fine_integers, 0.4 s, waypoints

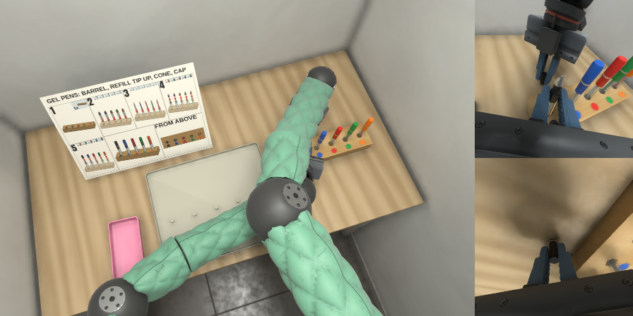R 920 -456 30, -13 20 -97, -85 -53 0, 15. L 837 -420 91, 70 -54 -46, -61 -79 0, 15. Base. Camera 521 -60 1068, 34 -15 -93, -40 -92 0
92033,-45636,2958,-26366,14525,3167,1457,83682,-42026,9078,23016,-7759,13985,1470,0,0,0

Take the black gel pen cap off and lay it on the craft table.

91985,-45640,2941,-26231,14591,3113,2556,83731,-42038,9104,23016,-7780,14044,2870,1,-2,0
